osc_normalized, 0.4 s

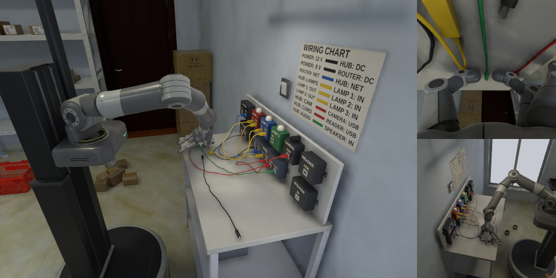R 506 360 6, -13 48 -87, -98 -20 4, 21, tips 0 -23 157, 30 124 157, 0 21 160, -30 123 159. Camera 507 -860 671, 4 89 -45, 100 -4 -1

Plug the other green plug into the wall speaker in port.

[-0.002, 0.000, -0.005, 0.000, 0.000, 0.000, 0.80, 0.000, 0.022, 0.002, 0.000, 0.000, 0.000, 0.000, -0.031, -0.001, 0.000, 0.000, 0.000]
